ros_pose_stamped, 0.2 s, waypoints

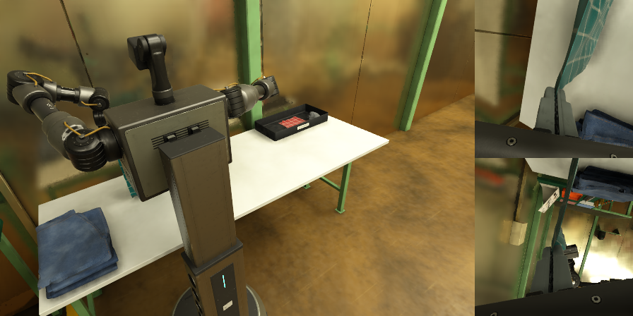R 491 -202 341, 16 97 -20, -90 5 -44, 2. L 507 139 343, 44 -3 -90, -89 5 -44, 2. Base. Camera -792 282 964, 71 -45 -54, -58 -81 -7
right_pose: {position: {x: 0.4914, y: -0.2020, z: 0.3415}, orientation: {x: -0.625, y: 0.460, z: 0.287, w: 0.561}}
right_gripper: {position: 0.0017}
left_pose: {position: {x: 0.5066, y: 0.1388, z: 0.3430}, orientation: {x: -0.668, y: 0.709, z: -0.167, w: 0.155}}
left_gripper: {position: 0.0017}
base: {forward: 0.0000, left: 0.0000, turn_left: 0.000}

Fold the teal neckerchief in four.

right_pose: {position: {x: 0.4702, y: -0.2009, z: 0.3612}, orientation: {x: -0.619, y: 0.463, z: 0.302, w: 0.557}}
right_gripper: {position: 0.0000}
left_pose: {position: {x: 0.4856, y: 0.1399, z: 0.3630}, orientation: {x: -0.669, y: 0.712, z: -0.153, w: 0.149}}
left_gripper: {position: 0.0000}
base: {forward: 0.0001, left: 0.0000, turn_left: 0.000}
